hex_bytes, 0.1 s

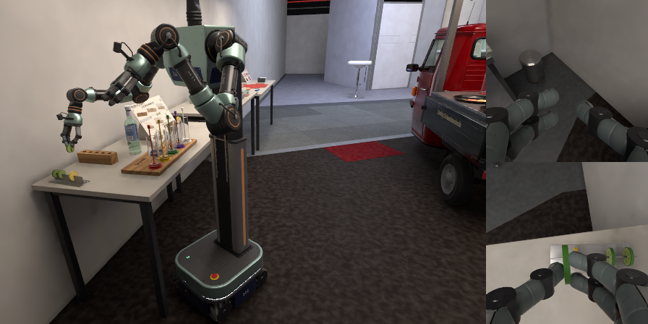R -833 430 1323, -12 91 -40, -95 0 30, 2, tips 0 -10 146, 12 9 147, -12 9 147. L -376 132 821, -64 64 -43, -56 0 83, 16, tips 0 17 145, 12 -16 147, -12 -16 147. Base. Camera 1430, -1 38 93, 100 2 0

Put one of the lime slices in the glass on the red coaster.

83776E7618108067E5FFF800800800800800800800800800800800800800800800E02800800800800800800800800800800800800
